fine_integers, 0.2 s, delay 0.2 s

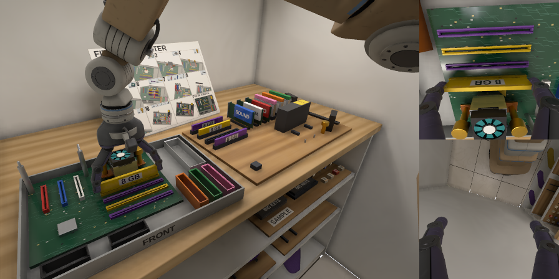R 404 -246 378, 0 0 -100, 0 100 0, 126, tips 0 -74 146, 0 74 147. L -126 692 39, 1 3 -100, -95 31 0, 126, tips 0 70 147, 0 -74 145. Base. Camera -356 288 378, 70 53 -49, 61 -79 2
40418,-24578,37846,-5,-31393,-29,12610,0,-7438,14612,0,7363,14674,-12593,69156,3926,-18361,25223,285,12610,0,6980,14663,0,-7360,14533,0,0,0

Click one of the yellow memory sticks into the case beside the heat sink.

40347,-24157,37943,-5,-31399,27,12610,0,-7438,14612,0,7363,14674,-12431,69262,4337,-18369,25308,206,11165,0,2495,14967,0,-90,14279,0,0,0
